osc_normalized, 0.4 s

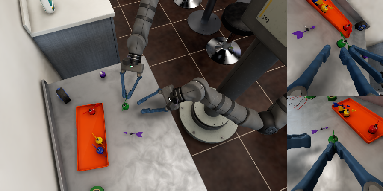R 716 -102 74, 54 63 -55, 76 -65 1, 0. L 675 -19 84, 79 -32 -52, -2 -87 50, 26. Camera 828 273 884, -21 -38 -90, -89 45 1

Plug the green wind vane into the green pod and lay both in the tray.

[0.307, 0.024, 0.012, 0.024, -0.027, -0.419, 1.00, 0.258, 0.134, -0.061, 0.272, -0.120, -0.294, 0.58]
